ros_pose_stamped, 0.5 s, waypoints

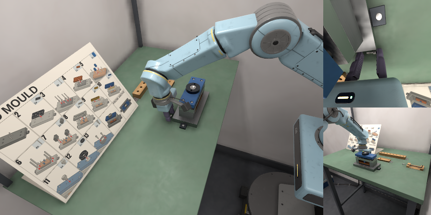R 647 133 15, -17 -1 -98, -5 100 0, 32. Camera 440 576 570, 33 -62 -71, -91 -41 -6
pose: {position: {x: 0.6474, y: 0.1329, z: 0.0153}, orientation: {x: 0.026, y: -0.996, z: 0.002, w: 0.088}}
gripper: {position: 0.0320}

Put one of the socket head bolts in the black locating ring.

pose: {position: {x: 0.6478, y: 0.1310, z: 0.0153}, orientation: {x: 0.021, y: -0.996, z: 0.000, w: 0.087}}
gripper: {position: 0.0000}
